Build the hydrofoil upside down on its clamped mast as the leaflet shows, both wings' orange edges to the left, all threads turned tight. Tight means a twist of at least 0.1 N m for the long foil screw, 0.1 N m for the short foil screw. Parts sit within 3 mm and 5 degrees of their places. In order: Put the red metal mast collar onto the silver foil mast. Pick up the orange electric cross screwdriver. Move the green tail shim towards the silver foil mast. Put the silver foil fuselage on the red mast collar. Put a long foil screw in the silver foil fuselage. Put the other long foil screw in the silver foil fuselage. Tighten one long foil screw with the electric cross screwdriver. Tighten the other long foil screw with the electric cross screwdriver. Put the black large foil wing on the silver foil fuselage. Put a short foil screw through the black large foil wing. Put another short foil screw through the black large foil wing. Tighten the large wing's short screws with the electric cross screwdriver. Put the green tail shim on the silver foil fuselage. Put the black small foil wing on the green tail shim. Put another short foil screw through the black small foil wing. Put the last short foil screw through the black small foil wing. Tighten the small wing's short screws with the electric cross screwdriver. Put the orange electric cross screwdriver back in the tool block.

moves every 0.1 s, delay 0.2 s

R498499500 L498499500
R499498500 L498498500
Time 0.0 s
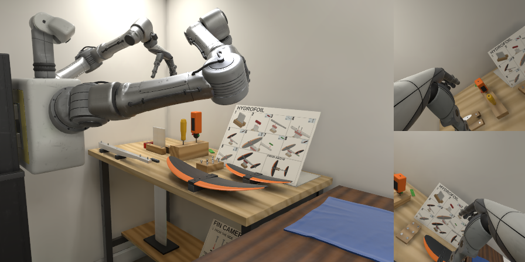C510 R530509536500600500573500569104t509490633i525612635m507613635r489613631e516503441 L461500615500600500427500431104t509510633i525388635m507387635r489387631e365482633

R499495500e501497502 L499495500e502497500
R499491500e501493502 L499491499e502493500
R498486499e501488502 L498487499e501489500
R498483499e501485502 L498484500e501486501
R498479500e501481502 L498479500e501481501
R498476500e501478503 L499476500e502478500
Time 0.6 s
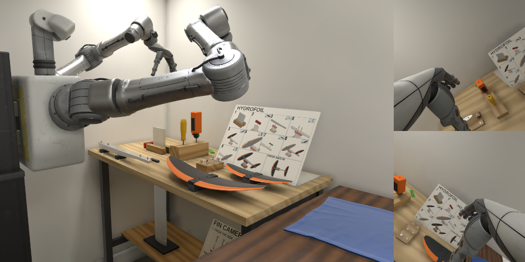C510 R530505536500600500573500569104t509490633i525612635m507613635r489613631e516498442 L461496615500600500427500431104t509510633i525388635m507387635r489387631e365477633

R498473500e501477504 L498473500e502477499
R499470500e501476505 L498471500e502477499
R499473500e501477504 L498473499e502477499
R498477500e501479502 L499477499e502479500
R498477499e501479502 L499477500e502479500
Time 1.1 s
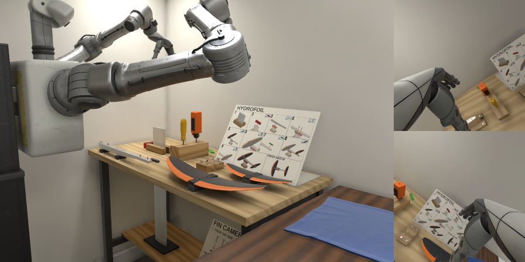C510 R530492536500600500573500569104t509490633i525612635m507613635r489613631e516486442 L461483615500600500427500431104t509510633i525388635m507387635r489387631e366464632

R498475499e501478502 L499476500e502479500
R498477500e501479502 L498477500e501479500
R498477500e501479503 L498477500e501480500
R498478500e501480503 L498478500e501480500
R499478500e501480502 L498479500e502481500
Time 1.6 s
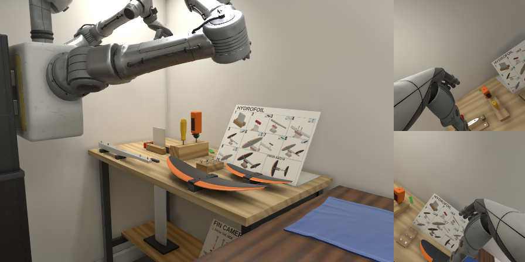C510 R530480536500600500573500569104t509490633i525612635m507613635r489613631e516474442 L461472615500600500427500431104t509510633i525388635m506387635r489387631e366453632

R499479500e501481502 L498479500e502481501
R498477500e501479503 L498477500e502479500
R498477500e501479503 L498477499e502479500
R498477499e501479502 L498478499e502480500
R498478499e501480502 L498479500e502480501
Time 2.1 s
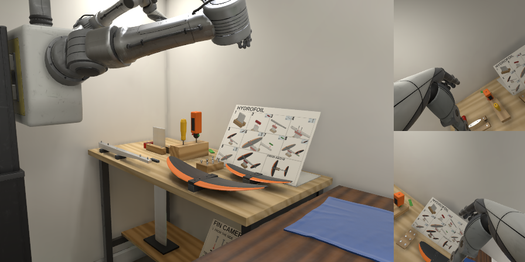C510 R530469537500600500573500569104t509490633i525612635m507613635r489613631e516463442 L461461615500600500427500431104t509510633i525388635m507387635r489387631e366442632

R498477500e501479502 L499477500e502479500
R498476500e501478503 L498476500e502478500
R498475500e501478503 L498475500e502478500
R498475500e501478503 L498475500e502478500
R498476500e501478503 L498476500e502479500
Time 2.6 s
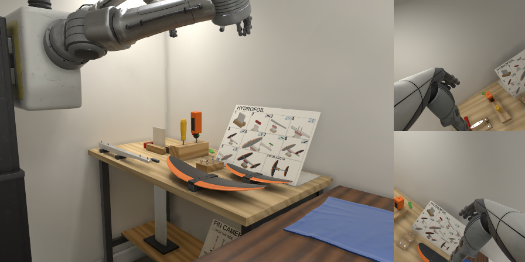C510 R530458536500600500573500569104t509490633i525612635m507613635r489613631e516452442 L461449615500600500427500431104t509510633i525388635m507387635r489387631e366430632

R499477500e501479503 L498477499e502479500
R499477500e501479502 L498478499e502479500
R498477499e501479502 L498477500e502479500
R498476499e501479502 L498477500e502479500
R498477500e501479503 L498477500e502479500
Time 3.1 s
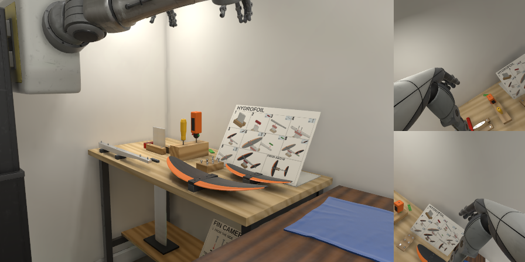C510 R530447537500600500573500569104t509490633i525612635m507613635r489613631e516443442 L461439615500600500427500431104t509510633i525388635m507387635r489387631e366421632

R498477500e501479503 L498478500e502479500
R498477500e501479503 L498477500e502479500
R498477500e501479503 L498478500e502480500
R498479500e501481502 L498480499e502481501
R498483499e501482500 L498483499e501482502
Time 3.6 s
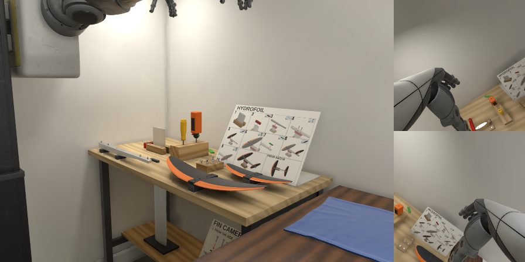C510 R530435536500600500573500569104t509490633i525612635m507613635r489613631e516429442 L461426615500600500427500431104t509510633i525388635m507387635r489387631e365407632

R498487499e501486501 L498487500e501486501
R498492499e501492502 L498491500e502492500
R498495500
hold
hold
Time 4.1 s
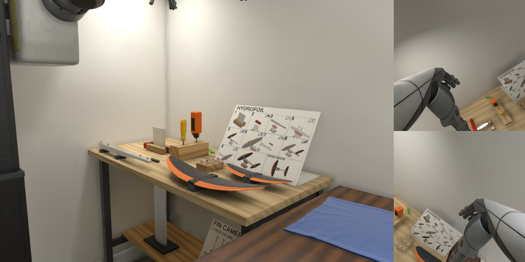C510 R530429536500600500573500569104t509490633i525612635m507613635r489613631e516422441 L461420615500600500427500431104t509510633i525388635m507387635r489387631e365401633

hold
hold
hold
B505495505
B514485515
B525474527
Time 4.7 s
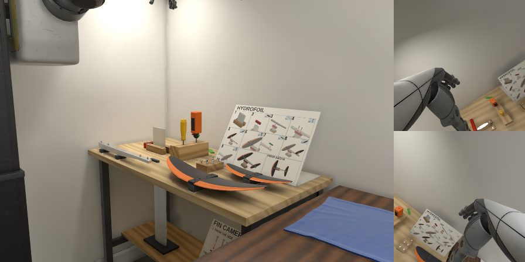C510 R530428536500600500573500569104t509490633i525612635m507613635r489613631e516422441 L461420615500600500427500431104t509510633i525388635m507387635r489387631e365401633

B534465535
B541459541
R505502499 B543457543
B542459542
B536464537
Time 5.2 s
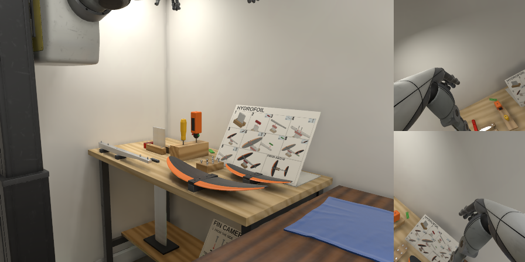C510 R546429554500600500565500576104t509490633i525612635m507613635r489613631e546423461 L469420625500600500435500424104t509510633i525388635m507387635r489387631e373401631

B528472529
B517483519
hold
hold
hold
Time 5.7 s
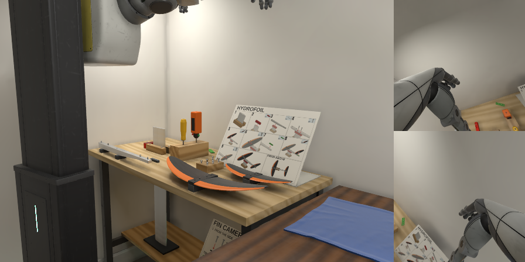C510 R559429573500600500556501583104t509490633i525612635m507613635r489613631e565422476 L475420635499600500444500417104t509510633i525388635m507387635r489387631e376401631

hold
hold
hold
hold
hold
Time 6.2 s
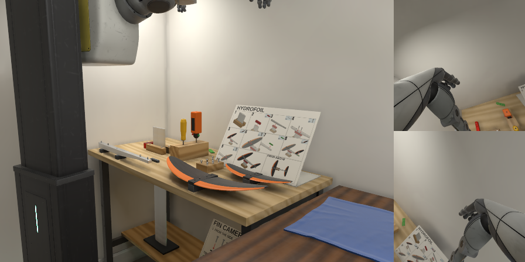C510 R558428572500600500556500583104t509490633i525612635m507613635r489613631e565423476 L474420634500600500444500417104t509510633i525388635m507387635r489387631e377401631

hold
hold
R498499499
R499504500e500505504 L499504500e503506501
R500511500e500512504 L500511500e502513501
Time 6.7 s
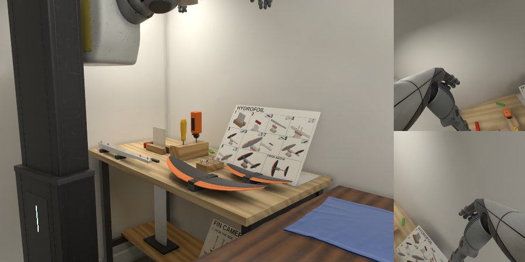C510 R558428572500600500556500583104t509490633i525612635m507613635r489613631e565422476 L474420634500600500444500417104t509510633i525388635m506387635r489387631e377401631

R499516500e500519504 L499517500e502518500
R498516500e500519504 L498516500e502518500
R497510499e500513503 L497510499e502513500
hold
hold
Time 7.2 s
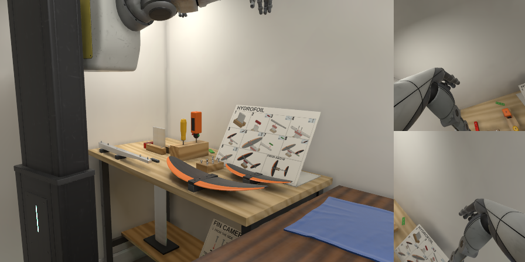C510 R559434572500600500556500583104t509490633i525612635m507613635r489613631e565428476 L474426634500600500444500417104t509510633i525388635m506387635r489387631e377407631

L498499499
hold
hold
R499499500 L500502502499499500500
L503514508497495500500
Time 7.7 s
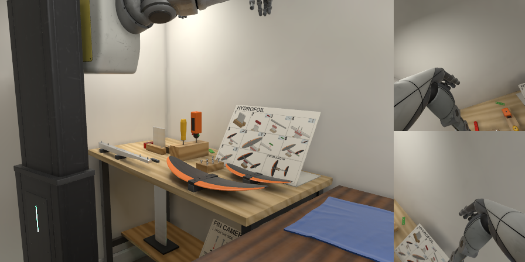C510 R558435572500600500556500583104t509490633i525612635m507613635r489613631e565429476 L474427634500600500444500417104t509510633i525388635m507387635r489387631e377408631

L508538520494488500500e508516506
L512568536491479500500e511526509
L511598549489470500500e514538512
L504626557489463501500e516549513
L490649558493459502500e515557512
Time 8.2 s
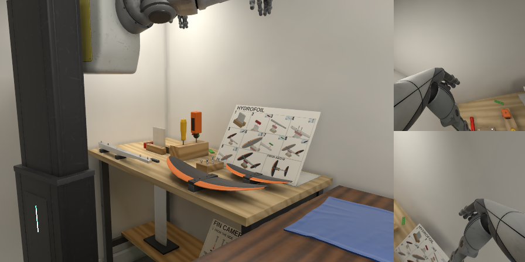C510 R558435572500600500556500583104t509490633i525612635m507613635r489613631e565429476 L478446644500599490462491408104t509510633i525388635m507387635r489387631e381418634

L472663554497457503500e513561509
L453666545502459504500e511564506
L438658534506463505500e508566503
L429642523510468506500e506562499
L429619513511475506500e503556496
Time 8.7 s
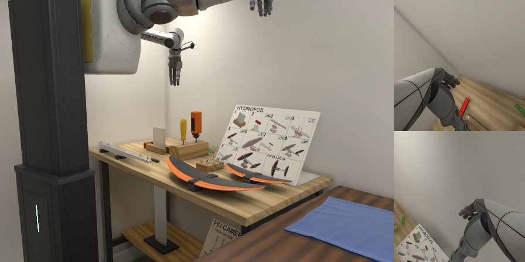C510 R559436572500600500556500583104t509490633i525612635m507613635r489613631e565430476 L470516669505598482525481405104t509510633i525388635m507387635r489387631e386441638

L438592506511482504500e501546495
L452564502509488503500e501534495
L470536500506493502500e502521496
L488514499e502510497
Le502504498
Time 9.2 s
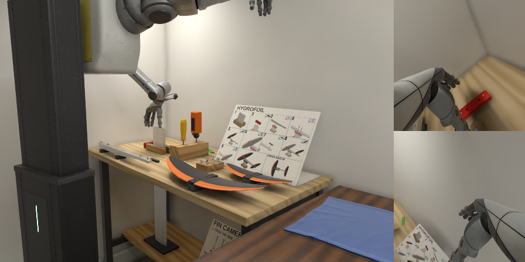C510 R558435572500600500556500583104t509490633i525612635m507613635r489613631e565429476 L437573676500600499563499422104t509510633i525388635m506387635r489387631e386467637

hold
hold
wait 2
L498498499
hold
hold
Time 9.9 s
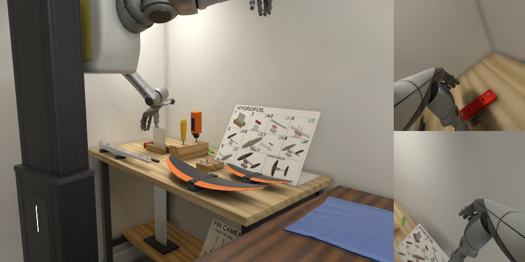C510 R558435572500600500556500583104t509490633i525612635m507613635r489613631e565429476 L436575676500600500564500423104t509510633i525388635m507387635r489387631e386468636

hold
Lt500497501i500503501m500503500r500504500
Lt501493501i500507501m500507500r500507500
Lt501491500i500510500m500510500r500509500
Lt502490500i500510499m500511500r500510500
Lt502491499i500509499m500510500r500510500
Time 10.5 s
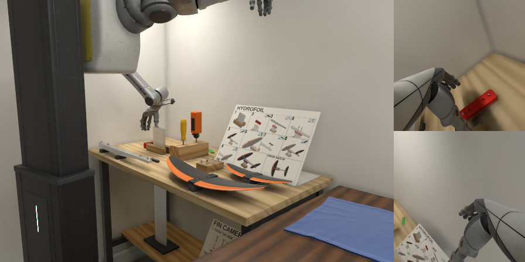C510 R558435572500600500556500583104t509490633i525612635m507613635r489613631e565429476 L436575676500600500564500423095t510505634i525394636m506393635r489392631e386467636

Lt502490500i500509500m500510500r500511500
Lt502490500i500510500m500510500r500510500
Lt502490500i500510500m500511500r500511500
Lt501496500i500505500m500505500r500505500
Lt500497500i500505500m500505500r500505500
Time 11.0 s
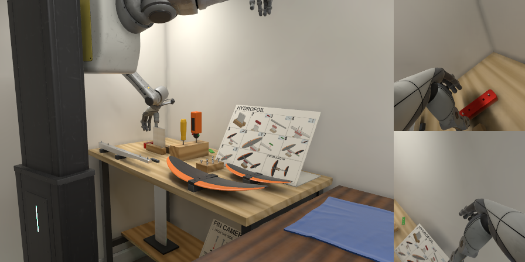C510 R558435572500600500556500583104t509490633i525612635m507613635r489613631e565429476 L436575676500600500564500423059t512487634i525412635m506412635r489411631e386467636

Lt500501500i500501500m500501500
Lt500491500i500505500m500503500r500502500
Lt500499500i500501500m500501500
Lt500498500i500501500m500501500
Lt500501500i500499500
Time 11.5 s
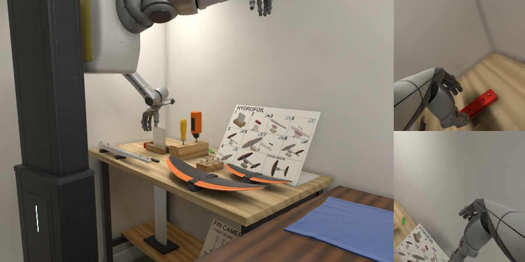C510 R558435572500600500556500583104t509490633i525612635m507613635r489613631e565429476 L436575676500600500564500423048t513481634i525418635m506416635r489416631e386467636

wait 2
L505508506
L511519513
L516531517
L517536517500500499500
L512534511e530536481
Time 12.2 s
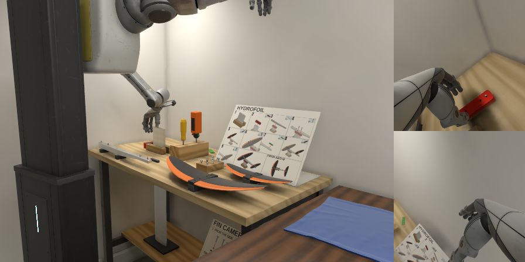C510 R558435572500600500556500583104t509490633i525612635m507613635r489613631e565429476 L438579679500600500564500423049t513482634i525417635m506416635r489416631e389471635

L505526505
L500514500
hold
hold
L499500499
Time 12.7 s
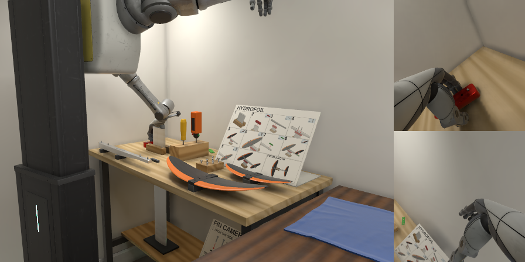C510 R559435572500600500556500583104t509490633i525612635m507613635r489613631e565429476 L443593684500600499564499423050t513482634i525416635m506416635r489415631e400485628

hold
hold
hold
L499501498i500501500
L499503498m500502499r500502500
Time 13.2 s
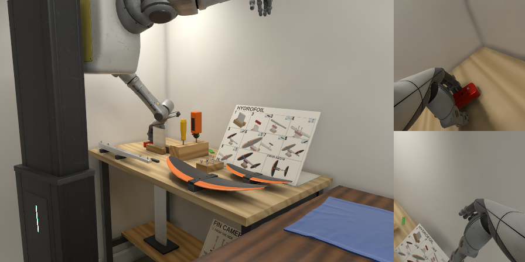C510 R558435572500600500556500583104t509490633i525612635m507613635r489613631e565429476 L443594684500600500564500423050t513482634i525416635m506415635r489415631e400486628

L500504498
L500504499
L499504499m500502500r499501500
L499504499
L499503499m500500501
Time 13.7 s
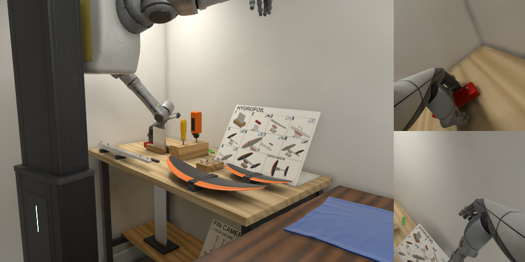C510 R558435572500600500556500583104t509490633i525612635m507613635r489613631e565429476 L443596684500600500564500423049t513482634i525417635m506417635r489416631e401488627

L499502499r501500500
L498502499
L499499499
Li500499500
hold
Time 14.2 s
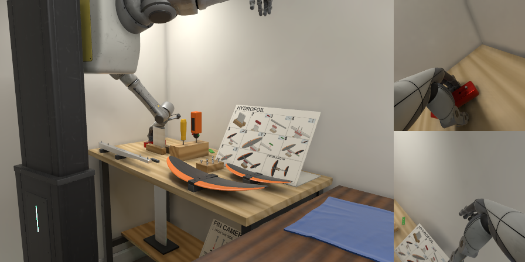C510 R558435572500600500556500583104t509490633i525612635m507613635r489613631e565429476 L443597684500600500564500423049t513482634i525417635m506417635r489416631e401489626

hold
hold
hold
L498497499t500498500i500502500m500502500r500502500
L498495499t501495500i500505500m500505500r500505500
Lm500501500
